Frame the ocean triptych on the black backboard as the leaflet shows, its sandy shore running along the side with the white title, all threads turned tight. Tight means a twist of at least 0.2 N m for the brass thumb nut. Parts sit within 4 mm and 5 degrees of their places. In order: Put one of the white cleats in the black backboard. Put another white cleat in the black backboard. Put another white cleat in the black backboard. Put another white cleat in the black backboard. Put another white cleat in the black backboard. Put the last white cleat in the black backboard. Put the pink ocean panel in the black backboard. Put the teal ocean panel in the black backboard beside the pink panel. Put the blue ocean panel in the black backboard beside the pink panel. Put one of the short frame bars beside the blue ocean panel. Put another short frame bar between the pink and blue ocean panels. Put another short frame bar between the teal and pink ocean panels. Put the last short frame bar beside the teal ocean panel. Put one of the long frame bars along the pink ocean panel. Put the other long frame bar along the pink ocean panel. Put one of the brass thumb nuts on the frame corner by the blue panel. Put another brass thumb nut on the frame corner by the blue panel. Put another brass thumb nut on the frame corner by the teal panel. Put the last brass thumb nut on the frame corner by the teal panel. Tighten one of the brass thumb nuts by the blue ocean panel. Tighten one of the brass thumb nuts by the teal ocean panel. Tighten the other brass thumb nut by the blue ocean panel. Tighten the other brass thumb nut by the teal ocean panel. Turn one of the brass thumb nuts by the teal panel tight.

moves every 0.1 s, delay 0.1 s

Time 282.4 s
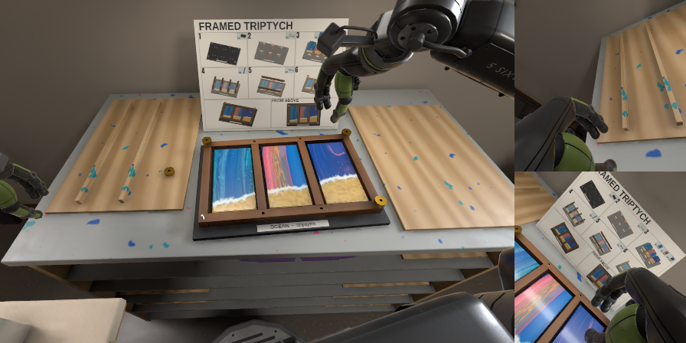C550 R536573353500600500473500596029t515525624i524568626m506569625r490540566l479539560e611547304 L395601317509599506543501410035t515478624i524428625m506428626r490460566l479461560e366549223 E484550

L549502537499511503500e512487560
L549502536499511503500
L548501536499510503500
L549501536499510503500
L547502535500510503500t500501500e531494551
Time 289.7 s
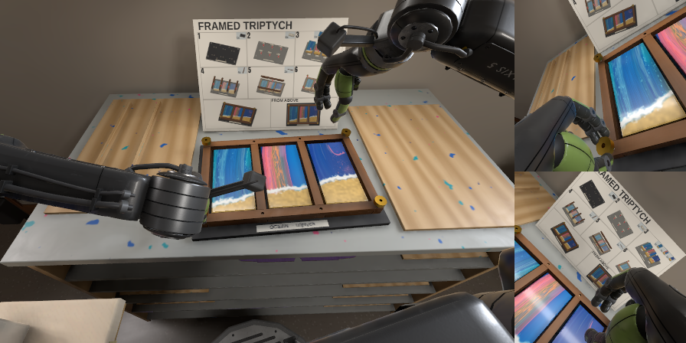C550 R536573352500600500473500596029t515525624i524568626m506569625r490540566l479539560e610547303 L470609315500600500535500406018t514469624i523436625m506437625r490457556l478458551e404542291 E484550

L498501499
L498502499
L498502500
L498501500
L498501500
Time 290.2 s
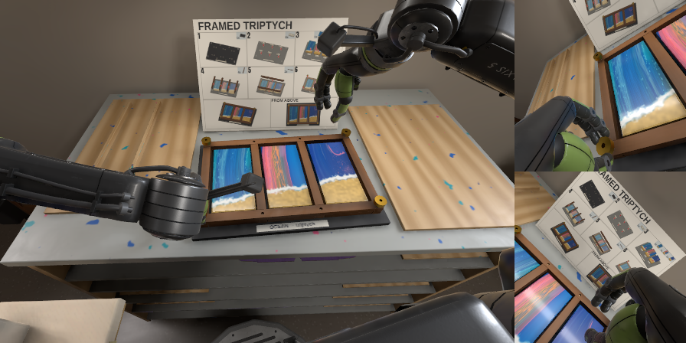C550 R536573352500600500473500596029t515525624i524568626m506569625r490540566l479539560e610547303 L469610315500600500535500406018t514469624i523436625m506437625r490457556l478458551e404543290 E484550

L498502499
hold
L499500499
hold
hold
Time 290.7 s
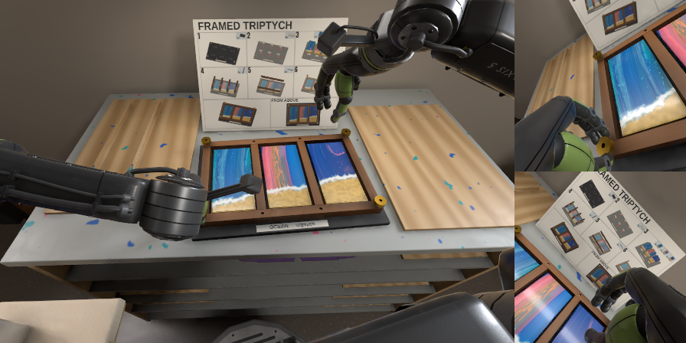C550 R536573352500600500473500596029t515525624i524568626m506569625r490540566l479539560e610547303 L469611315500600500535500406018t514469624i523436625m506438625r490457556l478458551e403544290 E484550

hold
L499500499
L499502499
L499503499
L499502499
hold
L499500499
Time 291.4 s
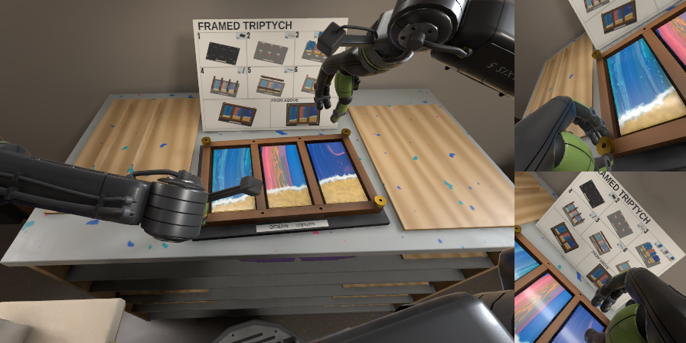C550 R536573353500600500473500596029t515525624i524568626m506569625r490540566l479539560e610547304 L469613316500600500535500406018t514470624i523436625m506439624r490457556l478458551e403545291 E484550

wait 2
R503503495500515500500 Lt501494499i500503499m500502499
R508508491500529499500i500501500 L499499499t500499500i500500501m500500501
R509509490500534499500 L499494499t500502500i500498500m500498500
R509509490500535499500t500499500m500501500 L499489499500498500500t500504500i500496500m500496500
R510509490500535499500 L500489499501489500500t500506500i500493500m500492500r500501502l500501501e510493505
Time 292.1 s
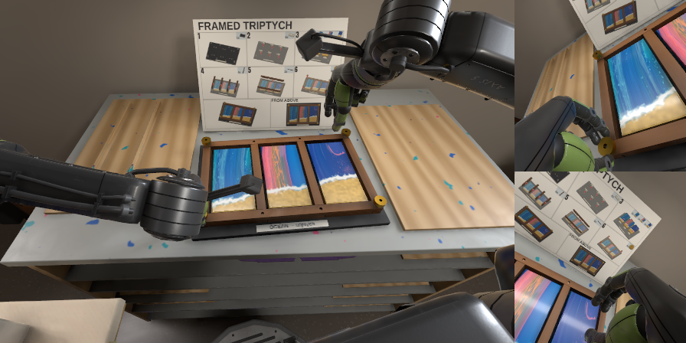C550 R539576349500600499513501599029t515525624i524569626m506569625r490540566l479539560e608546306 L469611316500600500536500407021t514472624i524435626m506437624r490457556l478458551e404544290 E484550

R510509490501535499500e487489511 L500491499501479500500t500504500i500496500m500494501r500500503e518494510
R511509490500535499500e487481509 L501493499500475500500t501503500i500497500m500495501r500502506l501502505e523490511
R510508490500534499500i500501500e487475507 L501493498500474499500r500501503l500501504e524487509
R510508490500535499500e486470505 L500493498500473499500r500503504l500501503e524482506
R510508490500535499500t500499500m500501500e486470503 L500494499500475500500r500502504l501502503e522480504
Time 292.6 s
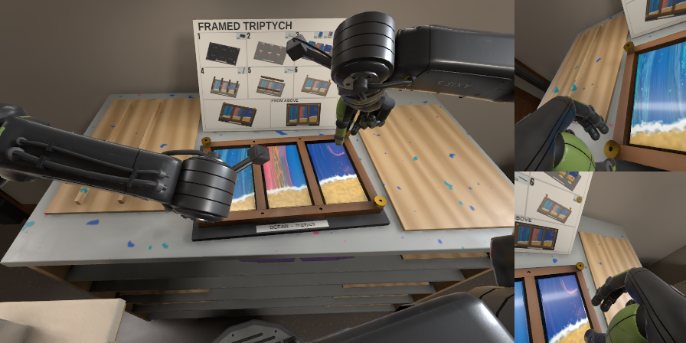C550 R545582344499600500571501570031t515524624i524570626m506570625r490540566l479539560e601539311 L469607315500600500570500429032t515477624i524429625m506430625r490458561l478460555e412539294 E484550

R510508490500535499500e486475503 L500495499500485500500l501501503e514487502
R510508490501535499500e487481503
R509508490501535500500e489487503 Lr500499501
R509508490500535500500e491487501 Ll500500501
R510508490500534500500e492484498
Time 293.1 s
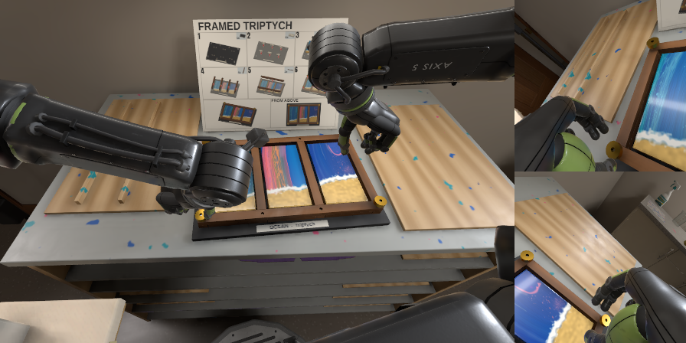C550 R550588339500600500599500512032t514523624i524570626m506571625r490540566l479539560e594527313 L469606315500600500582500443033t515477624i524429625m506429625r490460565l479461558e419534295 E484550

R510509490500534500500e496492499 Ll500500501
R509509490500534500500e501503501
R509509490500534500500e505508500
R510509490500535500500e508509498
R510509490500534500500
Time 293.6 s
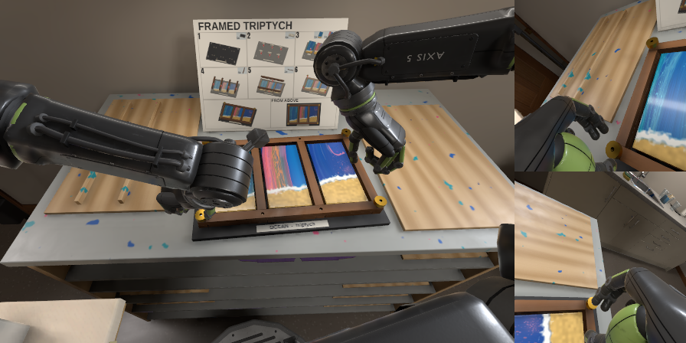C550 R556593334500600500586500449032t514523624i524570626m506571625r490540566l479539560e594525312 L469606315500600500582500443033t515477624i524429625m506429625r490459566l479461559e419534295 E484550

R509509490500534500500
R509509490500534500500
R510509490500535500500
R510509490500534500500
R509509490500534500500
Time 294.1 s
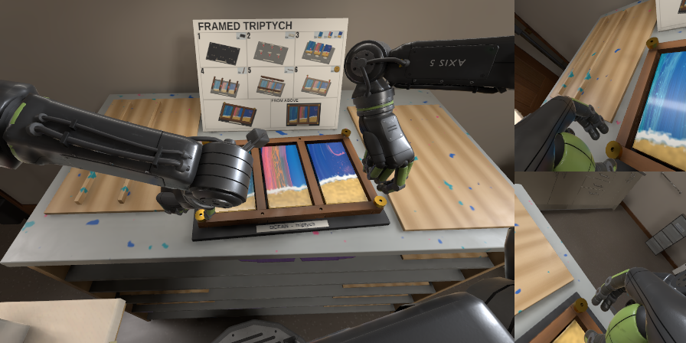C550 R561599330500600500537500407032t514523624i524570626m506571625r490540566l479539560e602531308 L469606315500600500582500443033t515477624i524429625m506429625r490459566l479461559e419534295 E484550

R509509490500534500500
R509509490500534500500e525524478
R509508491500532500500e524525476
R506504494500520500500e514514484
R501500497e504504495
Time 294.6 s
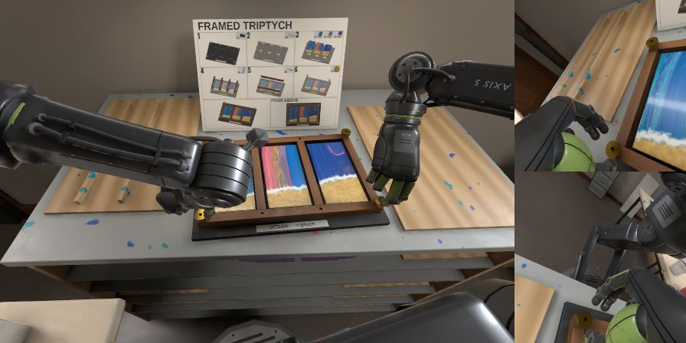C550 R567604325500600499476499403032t514523624i524570626m506571625r490540566l479539560e614542297 L469606315500600500582500443033t515477624i524429625m506429625r490459566l479461559e418534295 E484550

Re500500500
hold
hold
hold
hold
